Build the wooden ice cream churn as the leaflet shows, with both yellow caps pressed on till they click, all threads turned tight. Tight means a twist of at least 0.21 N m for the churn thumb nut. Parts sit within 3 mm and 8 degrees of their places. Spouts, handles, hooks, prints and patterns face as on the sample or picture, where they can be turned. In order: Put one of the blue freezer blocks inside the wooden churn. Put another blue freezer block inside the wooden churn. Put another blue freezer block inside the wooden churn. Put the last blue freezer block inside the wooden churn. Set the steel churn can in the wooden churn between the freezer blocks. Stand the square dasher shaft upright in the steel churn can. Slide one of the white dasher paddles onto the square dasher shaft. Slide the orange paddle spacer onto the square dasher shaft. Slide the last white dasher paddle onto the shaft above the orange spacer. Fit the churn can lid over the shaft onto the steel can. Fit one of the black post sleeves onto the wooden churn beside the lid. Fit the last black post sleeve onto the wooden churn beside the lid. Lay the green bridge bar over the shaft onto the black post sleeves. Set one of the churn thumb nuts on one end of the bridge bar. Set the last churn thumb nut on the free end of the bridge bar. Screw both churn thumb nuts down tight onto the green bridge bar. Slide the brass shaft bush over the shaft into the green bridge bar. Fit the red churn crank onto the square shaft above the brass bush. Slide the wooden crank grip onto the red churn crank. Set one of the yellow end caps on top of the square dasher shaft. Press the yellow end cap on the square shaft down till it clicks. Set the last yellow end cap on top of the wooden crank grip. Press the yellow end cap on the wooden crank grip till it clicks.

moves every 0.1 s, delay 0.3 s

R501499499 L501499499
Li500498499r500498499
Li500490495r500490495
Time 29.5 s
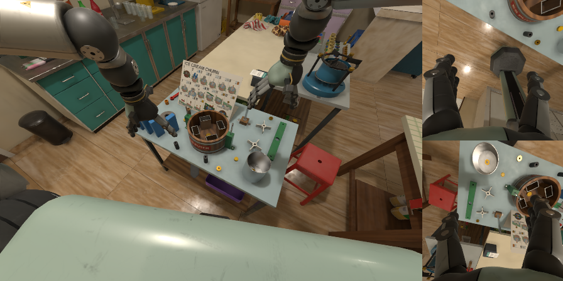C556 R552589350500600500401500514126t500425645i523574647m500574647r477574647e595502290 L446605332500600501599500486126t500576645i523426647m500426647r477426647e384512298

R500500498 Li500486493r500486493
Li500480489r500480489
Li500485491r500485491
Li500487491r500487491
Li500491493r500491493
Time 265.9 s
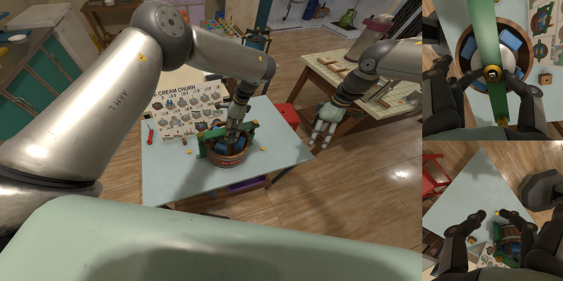C556 R611626350500600500467500406023t500479645i523602629m500520647r477601631e623529281 L518631360480598496497504600028t500524645i523423645m500478646r477422645e476530323

L498502499
L498502499
L498502499
hold
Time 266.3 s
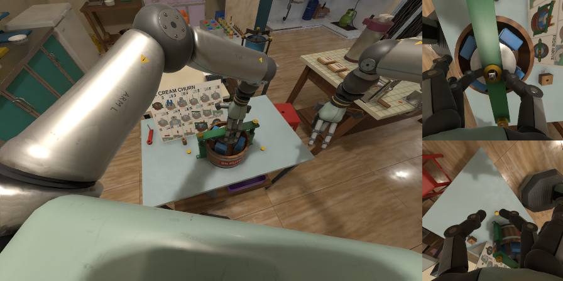C556 R611626350500600500467500406023t500479645i523602629m500520647r477601631e623529281 L518632360480598496497504600028t500524645i523423645m500478646r477422645e477531323

L499500499
hold
hold
hold
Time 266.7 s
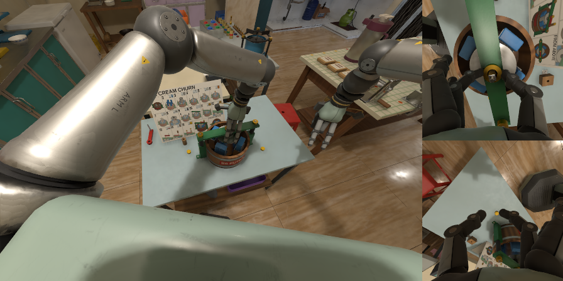C556 R611626350500600500467500406023t500479645i523602629m500520647r477601631e623529281 L518633360480598496497504600028t500524645i523423645m500478646r477422645e477532323

hold
L498500499t500489497m500517494
L498501499t500501500m500501500
Lm500499500
hold
L499499498t500501500
L499498498i500498499m500500499r500498499
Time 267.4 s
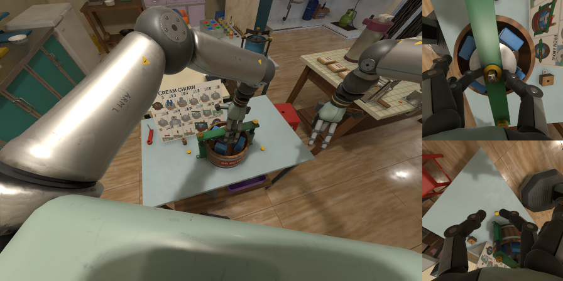C556 R611626350500600500467500406023t500479645i523602629m500520647r477601631e623529281 L518634361480598496497504600030t500524645i523423645m500476647r477422645e477532323

L499497498t500505500i500495498m500496500r500495498
L499496499t500510500i500486493m500491500r500486492
L498491499i500483491m500492500r500486492
L498485499t500505500i500484490m500495500r500487491
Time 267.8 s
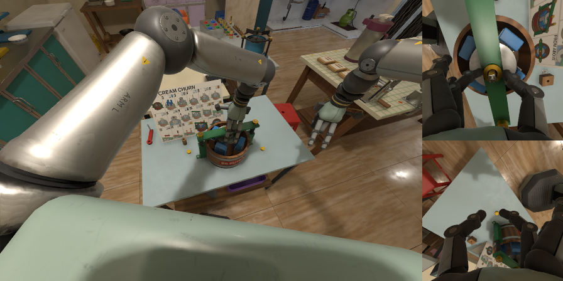C556 R611626350500600500467500406023t500479645i523602629m500520647r477601631e623529281 L518634360480598496497504600034t500527645i523422644m500475646r477422645e477532323

L496477499i500489492m500499500r500488491
L490473500i500494495r500490492
L474480502500502499500i500496496
L457491504500505499500
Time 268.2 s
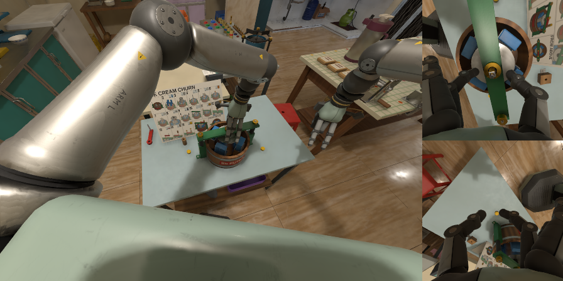C556 R611626350500600500467500406023t500479645i523602629m500520647r477601631e623529281 L518629360480598496497504600050t500534645i523403634m500467646r477406636e476530323

L448499505500506499500i500498498e457486508
L448504505500506499500i500498498e458489506
L450506505500506499500e458496506
L449505505500507499500e454503507
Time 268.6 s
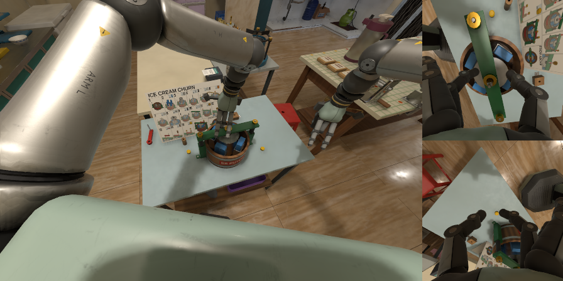C556 R611626350500600500467500406023t500479645i523602629m500520647r477601631e623529281 L505622362481598497502503600049t500534645i523401632m500467647r477398630e465522325

L449505504500507499500
L449506505500507498500i500497498e455506502
L448505505500507498500e455509500
L447505505500507499500i500496496e457509497
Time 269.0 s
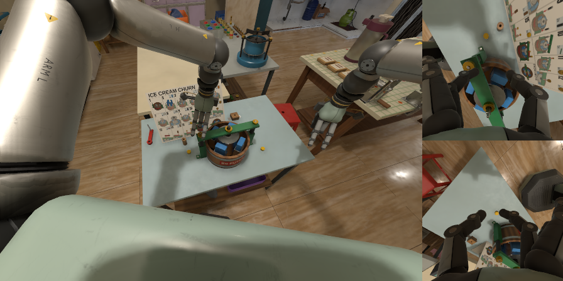C556 R611626350500600500467500406023t500479645i523602629m500520647r477601631e623529281 L483625364483598499512503599049t500534645i523402633m500467647r477398630e444519327

L448505505500507499500i500497497e457511495
L450505505500508499500e460511493
L448506505499508499500e463509491
L448505505499509498500e462512489
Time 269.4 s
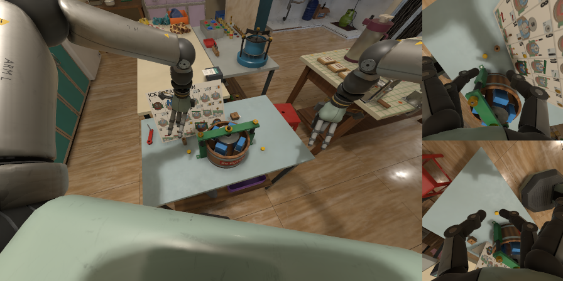C556 R611626350500600500467500406023t500479645i523602629m500520647r477601631e623529281 L462627367485599501523503597049t500534645i523399631m500467647r477398630e424521326

L449505505500509498500e463512487
L449507505500510498500e466515487
L449507504499511498500e469517487
L449508504499513498500e471518486
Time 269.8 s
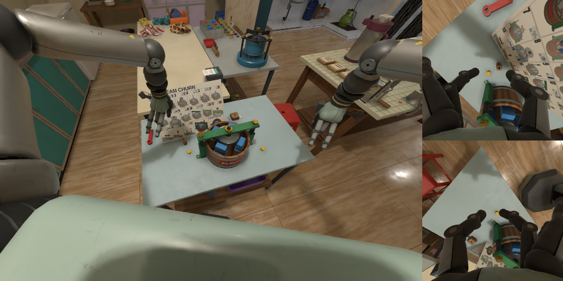C556 R611626350500600500467500406023t500479645i523602629m500520647r477601631e623529281 L440630369488599501536503593049t500534645i523398629m500467647r477398630e405525322

L451511504499514498500e476519488
L454515504499515498500e482515490
L459523504498516498500e487520494
L466531503498517498500e492527499
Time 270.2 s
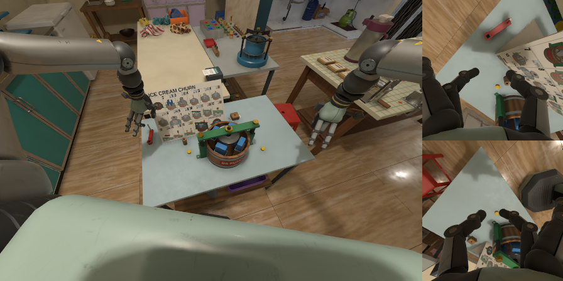C556 R611626350500600500467500406023t500479645i523602629m500520647r477601631e624529281 L418634372492600502552503585049t500534645i523398629m500467647r477398630e390532314

L477540501498515498500e497531503
L489546500499512498500e501532506
L499547499499509499500e508529511
L505545498500507499500e512525512
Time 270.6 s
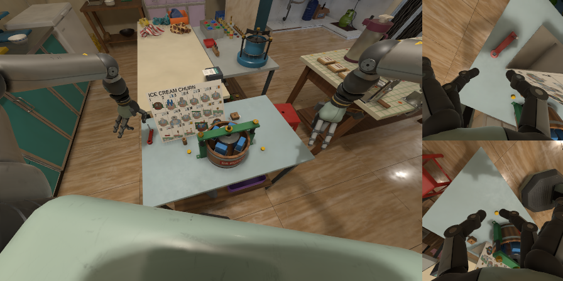C556 R611626350500600500467500406023t500479645i523602629m500520647r477601631e624529281 L401646374495600500571503570049t500534645i523398629m500467647r477398630e383541311

L507538498500505500500e513522511
L505531498500503500500
L503521498
L502512499
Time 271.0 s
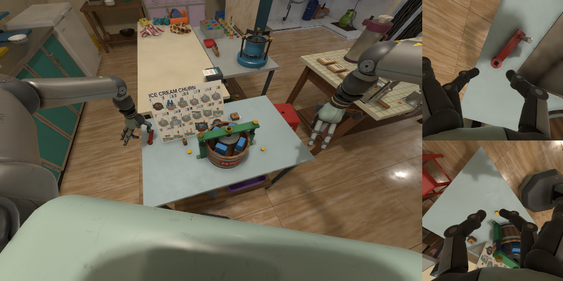C556 R611627350500600500467500406023t500479645i523602629m500520647r477601631e624530281 L401668374497600498580503560049t500534645i523398629m500467647r477398630e385555314

L500506499501500500500
hold
hold
hold
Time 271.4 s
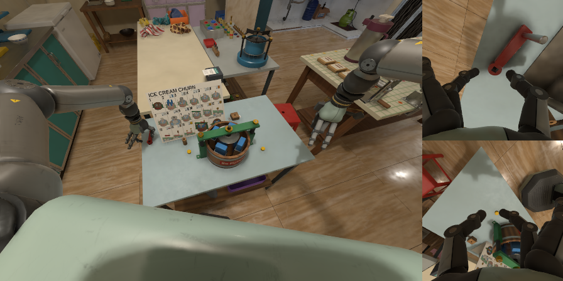C556 R611626350500600500467500406023t500479645i523602629m500520647r477601631e624529281 L402675374497600498581503559049t500534645i523398629m500467647r477398630e388560316

hold
hold
L502499499
hold
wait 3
